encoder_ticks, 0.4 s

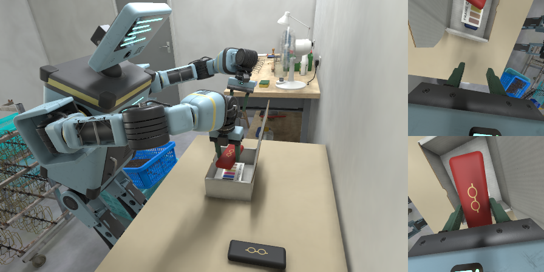R joints 127 15 -104 89 104 -72 -10, 513 -9 963, 2 13 -99, 99 -16 0, 60. L joints 117 45 -76 88 107 -105 -42, 511 246 1057, -18 -20 -96, -98 1 19, 50. Torso joints 424. Base. Camera 663 -791 1452, -26 86 -45, 97 25 -8
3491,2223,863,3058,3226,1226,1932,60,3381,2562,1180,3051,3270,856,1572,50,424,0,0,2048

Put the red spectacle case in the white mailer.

3429,2150,839,2988,3198,1271,1840,54,3384,2562,1181,3051,3271,854,1574,50,423,0,0,2048
